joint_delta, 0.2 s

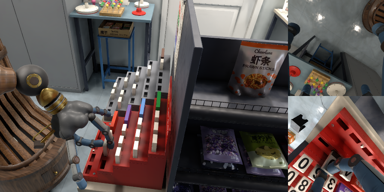R joints 61 79 -111 102 45 -47 -40, 793 -324 93, 57 9 -82, -19 98 -3, 195, tips 0 -142 158, -11 0 159, 0 140 160, -31 1 185. L joints -9 100 80 117 -104 -94 -20, 426 613 404, 0 0 -100, 0 -100 0, 195, tips 0 110 179, 110 0 179, 0 -110 179, -110 0 179. Torso joints 381. Camera 1040 -727 665, -21 75 -62, 96 29 4

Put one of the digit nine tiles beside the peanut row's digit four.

R499494497495495503500500t500500500i498500498m500500500r506500498
